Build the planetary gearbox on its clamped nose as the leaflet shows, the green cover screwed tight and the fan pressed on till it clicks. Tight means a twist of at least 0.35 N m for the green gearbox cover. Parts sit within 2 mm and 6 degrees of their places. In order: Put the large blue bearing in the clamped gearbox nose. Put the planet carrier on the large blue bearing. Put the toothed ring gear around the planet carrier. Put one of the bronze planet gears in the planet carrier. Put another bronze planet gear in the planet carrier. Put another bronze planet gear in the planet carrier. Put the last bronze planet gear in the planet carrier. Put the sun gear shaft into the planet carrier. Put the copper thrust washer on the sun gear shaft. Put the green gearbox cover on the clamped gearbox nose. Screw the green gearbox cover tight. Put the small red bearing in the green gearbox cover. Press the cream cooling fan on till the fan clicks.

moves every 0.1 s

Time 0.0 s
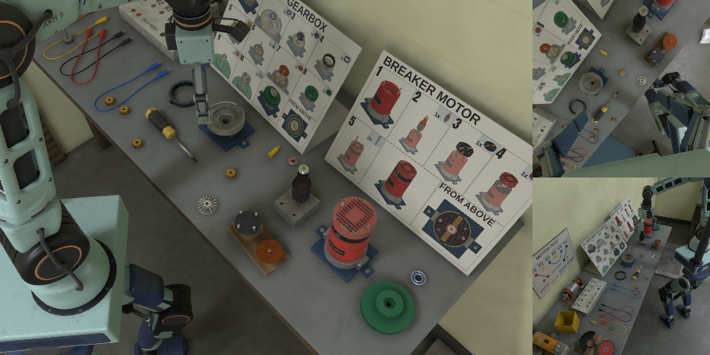C557 R471685416500600500508500400138e428586346

R500500500500500500460
R505501497500500500460
R514502491500499500460
R527505483500498500460
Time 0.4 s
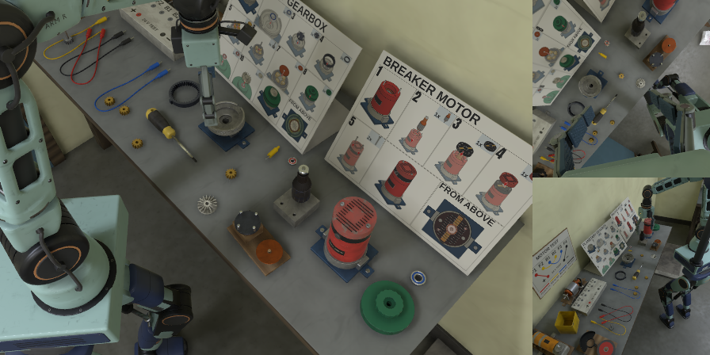C557 R476685414500600500509500400109e429586346

R538507476500496500460
R545508472500496500460
R547508471500496500460
R547508470500496499473
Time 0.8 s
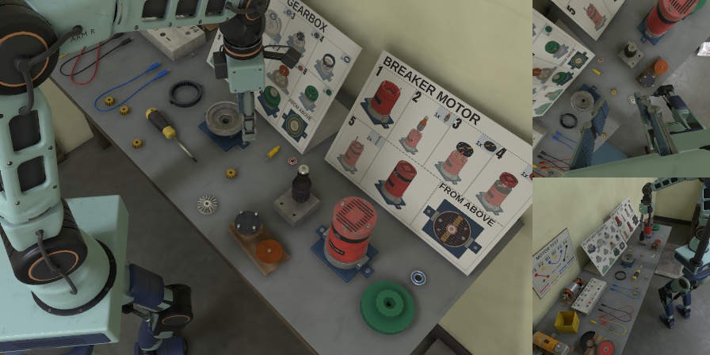C557 R495689402499600500516500401051e434587346

R547508470500496499500
R546508470499496499500
R547508471499496499500
R546508471500496499500
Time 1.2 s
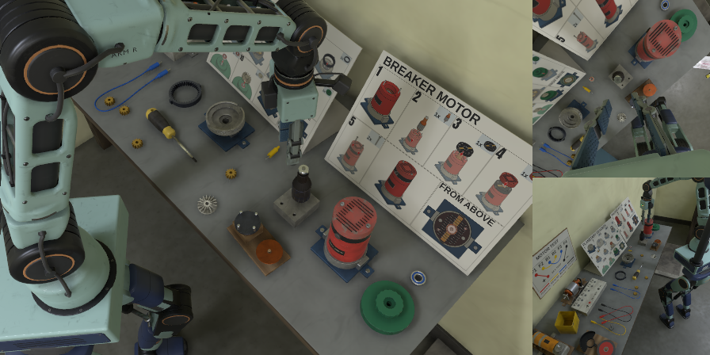C557 R515692389499600500522500402046e444590346

R547508470500496499500
R547508470500496499500
R546508471500496499500
R546508471500496499500
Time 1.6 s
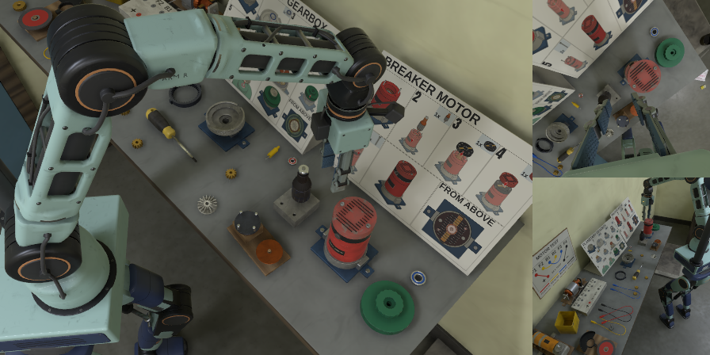C557 R536696376499600500528500404046e457595345

R546508471500496499500
R546509471500496499500
R545511471499496499500
R545514472499496499500
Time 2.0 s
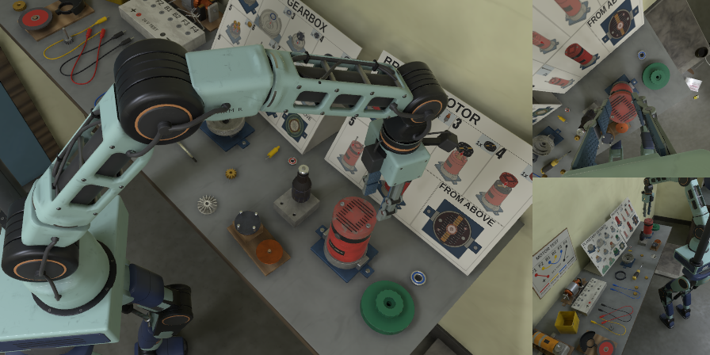C557 R556700363499600500534500406046e472605343

R545519472500496499500
R541524474500496499500
R537528477500497499500
R532532481500497499500
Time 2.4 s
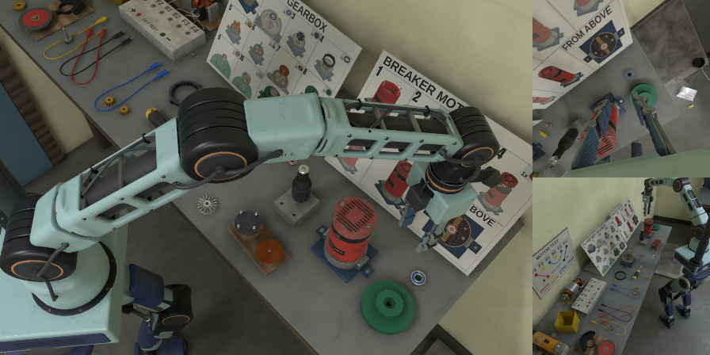C557 R573711352499600500539500408046e488620339

R527536484
R520538489500498499500
R515541491
R511542494
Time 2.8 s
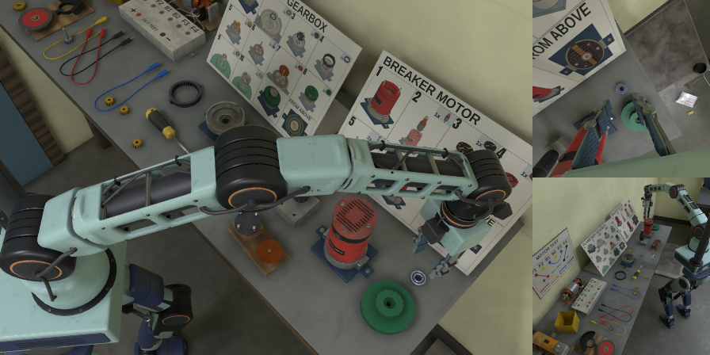C557 R582728346499600500541501409046e497635337

R507542496
R503534499
R501523500
R500513501
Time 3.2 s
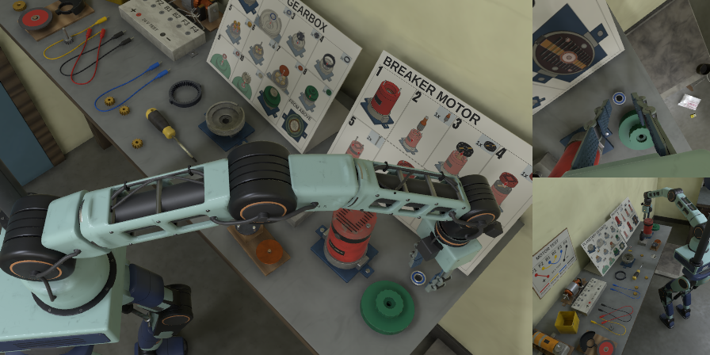C557 R583742346499600500541500409046e501643337

R500507501
R500503500
hold
hold
R500500501
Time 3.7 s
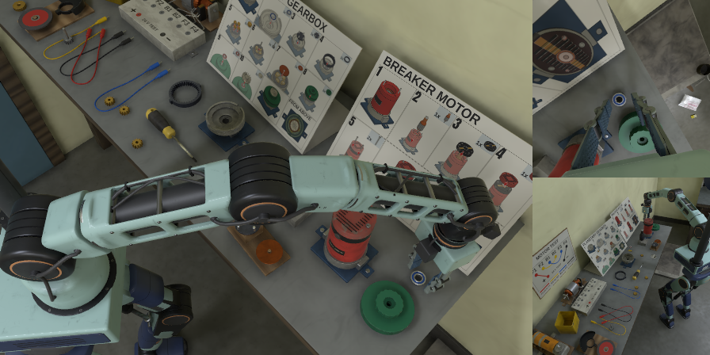C557 R583743346500600500541500409046e501644337

R499504502500499500500
R499508503
R499509502
R499508501
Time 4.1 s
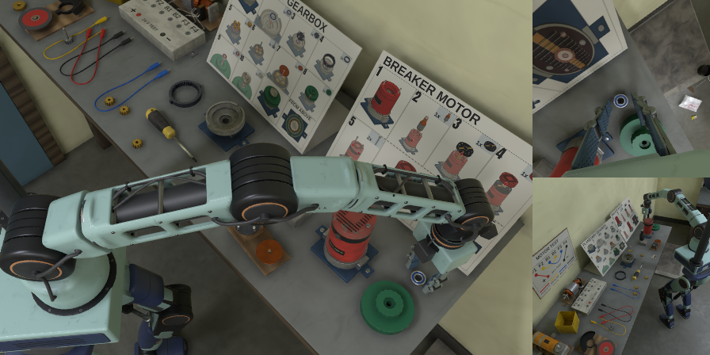C557 R583746347500600500542500409046e501645338

R499507500
R500506500
R500505500
R500504500
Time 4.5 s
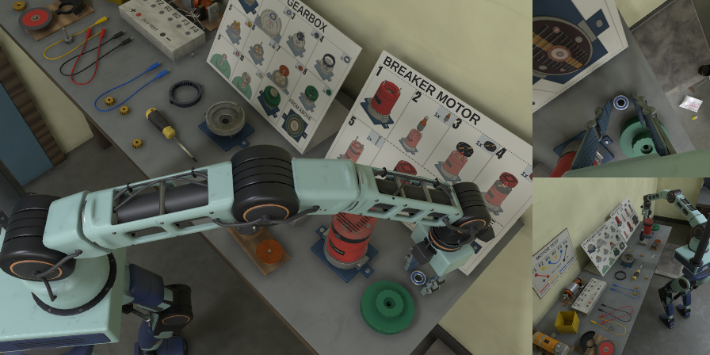C557 R582748347500600500542500409046e501646338

R500503500
hold
hold
R500499500
R499496500500500500490
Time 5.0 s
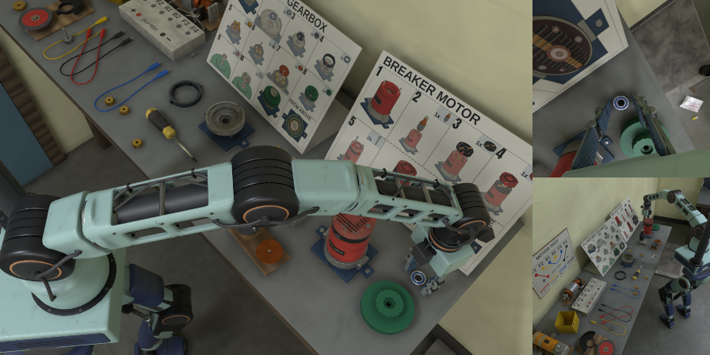C557 R582748347499600500542500409046e502646337

R499495500500500499460
R500497500500500499460
R500500500500500500463
hold
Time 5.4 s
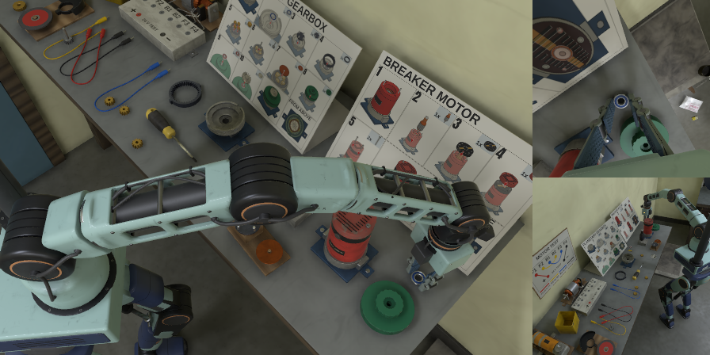C557 R582747347500600500542500409031e501644337

R500500500
hold
hold
R500491500
R499482501
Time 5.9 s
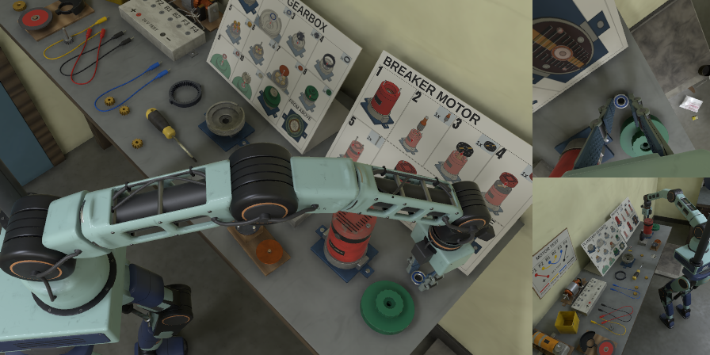C557 R582746347500600500542500409031e501644337

R497477505
R492479511
R483481523
R474484535
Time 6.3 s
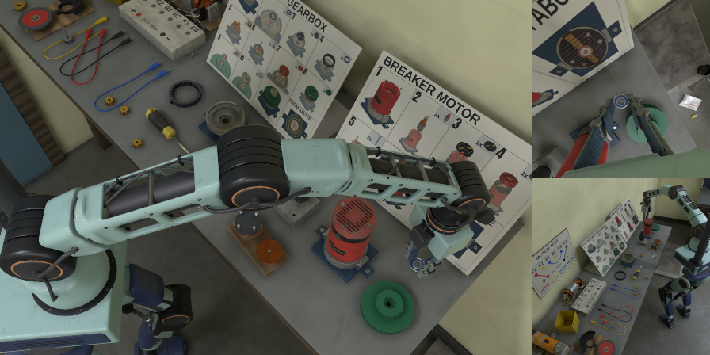C557 R578737352500600501542500409031e497635340

R470488541
R468492543
R468494543
R467494544
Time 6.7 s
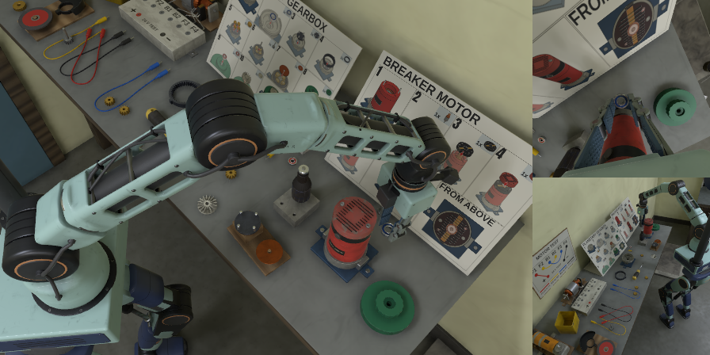C557 R564732371501600500542500409031e489623348

R468495543
R468495542
R466496541
R464495541
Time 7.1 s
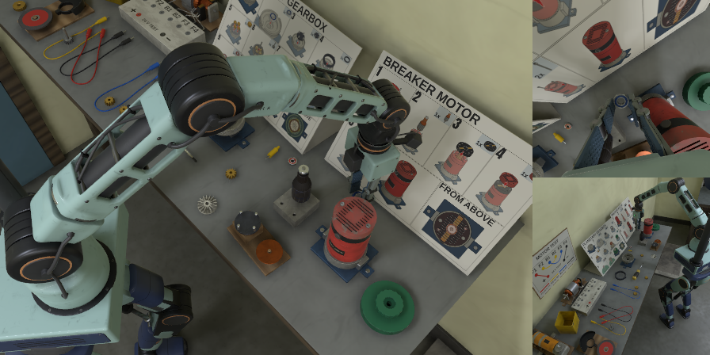C557 R550730389500600500542500409031e481617357

R463495540
R463496539
R462496537
R460495537
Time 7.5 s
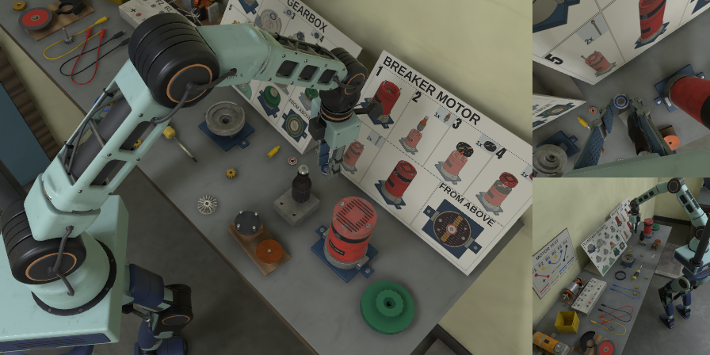C557 R534728406501600500542500409031e472611364

R459495536
R459496535
R458496533
R456495533
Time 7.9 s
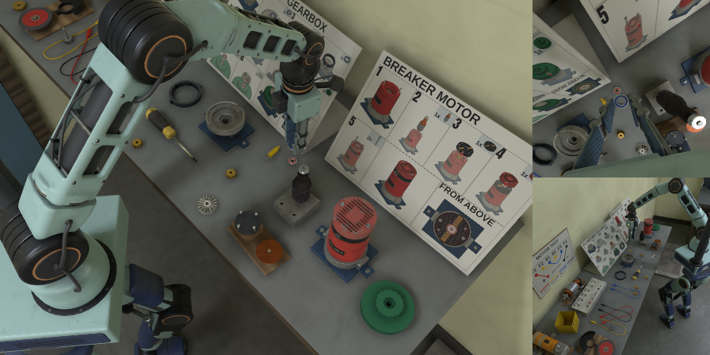C557 R516726421501600500542500409031e463608370

R456496531
R455496531
R455497531
R456499530
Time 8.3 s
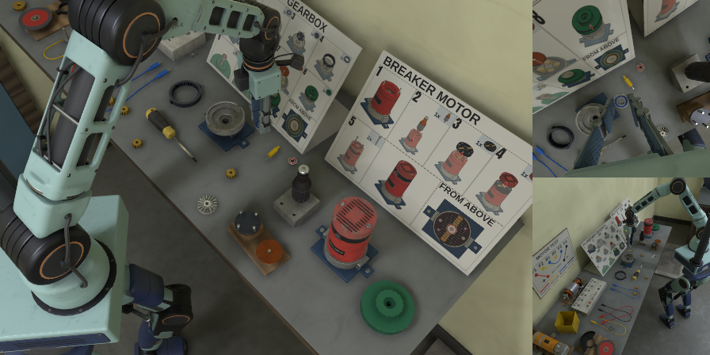C557 R496725435501600500542499409031e455605376

R457501529
R460503527501500501500
R469508521
R478513515
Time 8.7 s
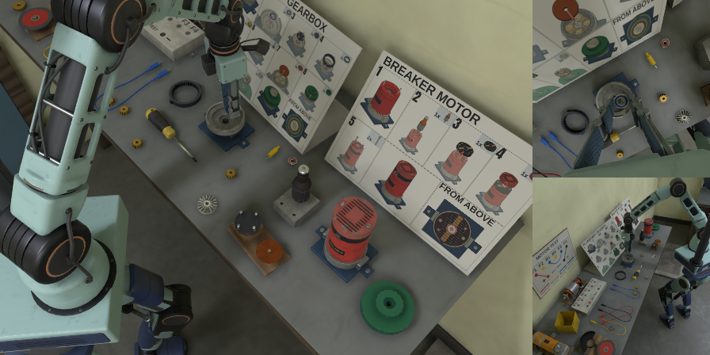C557 R479727446500600500542500409031e448606382

R489515508
R497514503
R500510500
R500504500
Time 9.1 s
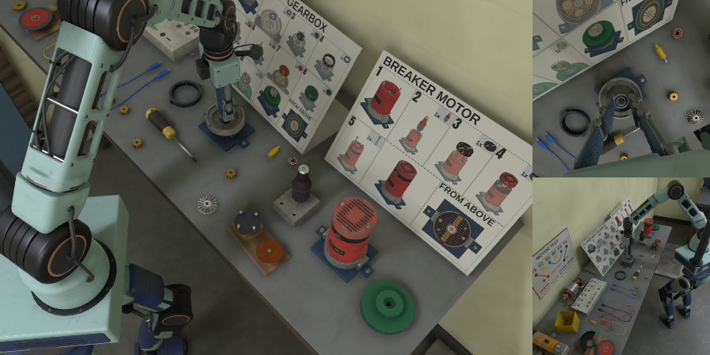C557 R477732448500600500542500409031e449609385

R500501500
hold
hold
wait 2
R499504500
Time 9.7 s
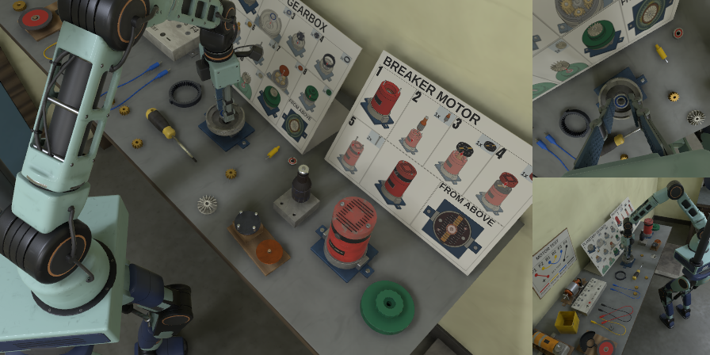C557 R477733449500600501542501409031e449609385

R498508500
R498510500
R499508500
R500506500
